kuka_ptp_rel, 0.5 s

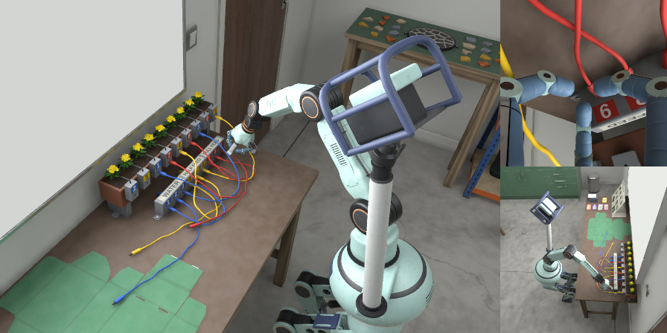R joints 25 31 91 31 29 -78, 572 -227 41, 40 0 -92, 79 50 35, 24, tips 0 -20 133, 17 10 132, -17 10 132. Torso joints 137. Base. Camera -55 1090 1228, 29 -70 -65, -89 -44 8

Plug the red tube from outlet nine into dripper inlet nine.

PTP_REL {A1 -0.35, A2 1.87, A3 -0.82, A4 0.97, A5 -1.37, A6 -0.90}
